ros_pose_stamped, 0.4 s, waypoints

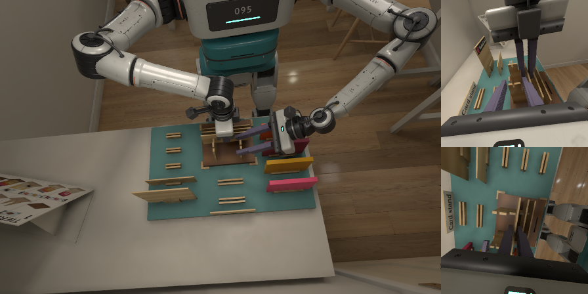R 412 -97 120, 0 0 -100, -100 6 0, 13. L 455 -56 134, -5 -88 -46, -100 6 -1, 44. Base. Camera 760 -97 888, -38 -3 -93, 12 99 -8
right_pose: {position: {x: 0.4117, y: -0.0974, z: 0.1203}, orientation: {x: 0.686, y: -0.727, z: 0.000, w: 0.002}}
right_gripper: {position: 0.0130}
left_pose: {position: {x: 0.4550, y: -0.0559, z: 0.1340}, orientation: {x: 0.585, y: -0.625, z: 0.357, w: 0.374}}
left_gripper: {position: 0.0437}
base: {forward: 0.0000, left: 0.0000, turn_left: 0.000}

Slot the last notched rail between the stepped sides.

right_pose: {position: {x: 0.4193, y: -0.1123, z: 0.1683}, orientation: {x: 0.686, y: -0.727, z: 0.001, w: 0.002}}
left_pose: {position: {x: 0.4589, y: 0.0163, z: 0.1707}, orientation: {x: 0.596, y: -0.634, z: 0.339, w: 0.358}}
left_gripper: {position: 0.0438}
base: {forward: -0.0001, left: 0.0000, turn_left: 0.000}
